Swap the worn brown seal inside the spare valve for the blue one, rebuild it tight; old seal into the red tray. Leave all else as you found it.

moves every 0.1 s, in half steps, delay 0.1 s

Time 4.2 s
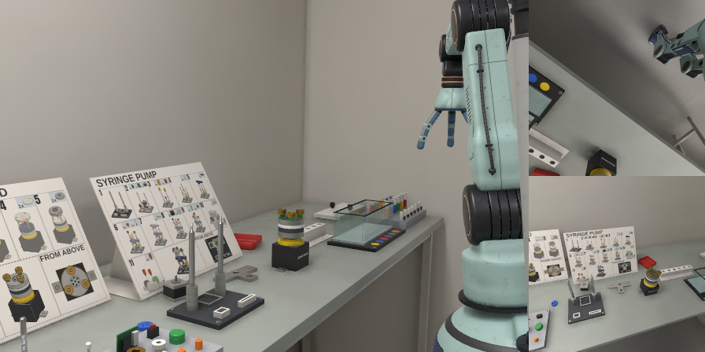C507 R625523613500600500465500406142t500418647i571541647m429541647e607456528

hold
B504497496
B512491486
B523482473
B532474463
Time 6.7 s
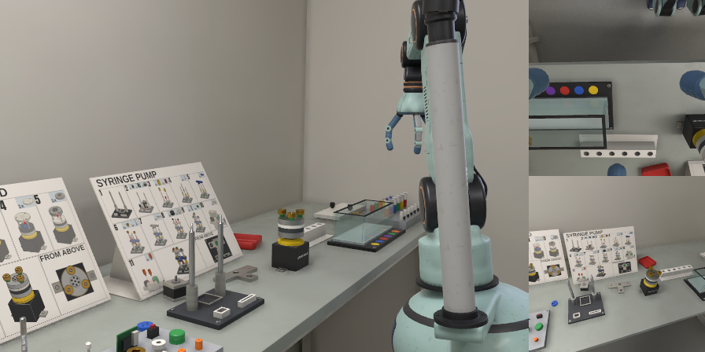C507 R598526626501600501406501465103t500437647i550529647m450529647e590454539

R397512474499562502500t500508500i490494500m510494500
R396512473499562504500t500508500i490494500m510494500
R397510474501560504500t500508500i490494500m510494500
R397510474500562502500t500508500i489494500m511494500
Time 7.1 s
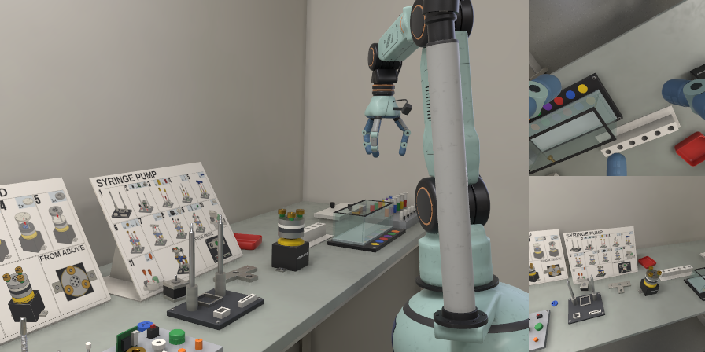C507 R575529620501600501401501510078t500447647i538522647m462522647e590454534

R397510474499562502500t500508500i489494500m511494500
R395512475499562502500t500511500i489494500m511494500
R395512475499562504500t500512500i489494500m511494500
R397512474501562504500t500512500i495497500m505497500
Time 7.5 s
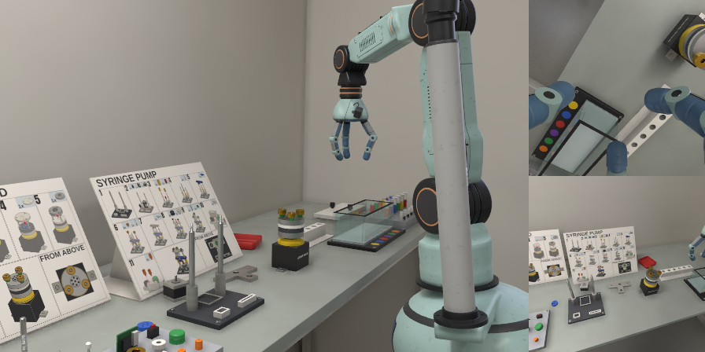C507 R553531614501600500416501555050t500459647i525515647m475515647e590454536

R397510476500560502500t500512500i495497500m505497500
R397510476499560502500t500513500
R397512474499562504500t500504499i494496498m506496498
R399512476499560504500t500515494i479488489m521488489
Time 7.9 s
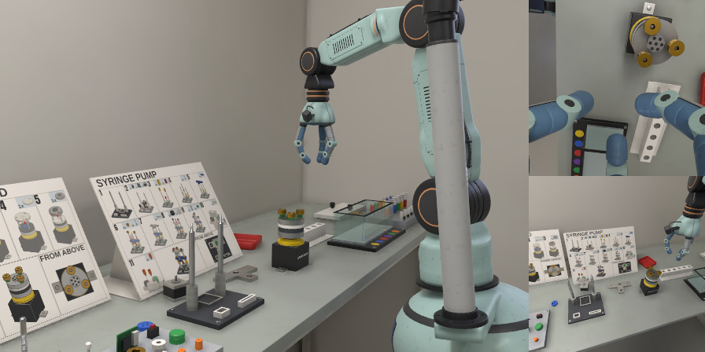C507 R530534608501600500450500586033t500473647i520512647m480512647e585455542

R417508480499550502500t500506498i494496497m506496497
R436506485500536502500t500515495i486492492m514492492
R467504492500520502500t500496503i511507505m489507505
R491502498
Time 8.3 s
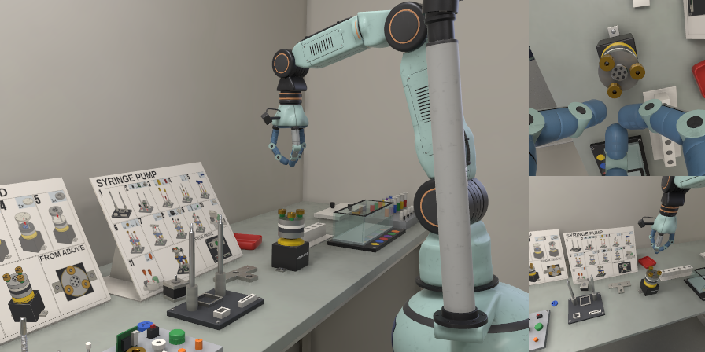C507 R517535604501600501476500597006t500485643i508504641m492504641e580456546

Rt500492504i512507506m488507506
hold
R500502500500506500500
R501516498500538500500
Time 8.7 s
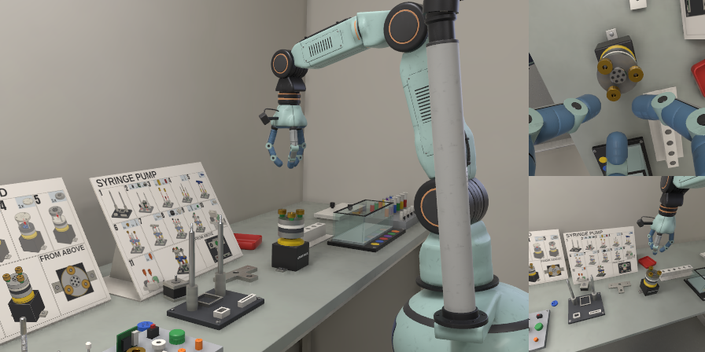C507 R517535604500600500478500598029t500477647i519511647m481511647e580456546

R503532495498574500500
R505540495499594502500
R505542495500602500500
R505542495500602500500
